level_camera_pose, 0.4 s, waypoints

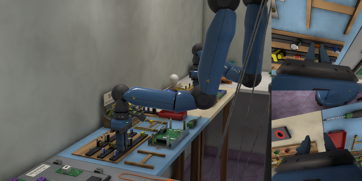R 322 531 2061, 0 100 0, -42 0 -91, 45. L -61 620 1538, 0 100 0, -44 0 -90, 17. Base. Camera 650, 0 24 97, 100 1 0
R581633765500600500458500409045 L485655635500600500456500410017 B500500500

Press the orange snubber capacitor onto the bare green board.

L485652635500600500456500410000
